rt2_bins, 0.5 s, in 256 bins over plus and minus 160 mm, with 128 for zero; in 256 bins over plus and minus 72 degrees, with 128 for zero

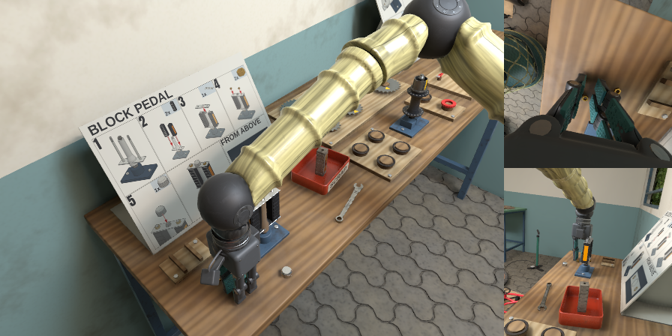R 728 -51 21, -1 0 -100, 91 -41 0, 19. Camera 525 294 667, 31 -68 -66, -93 -37 -6

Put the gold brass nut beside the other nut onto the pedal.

0 128 128 125 128 128 128 240
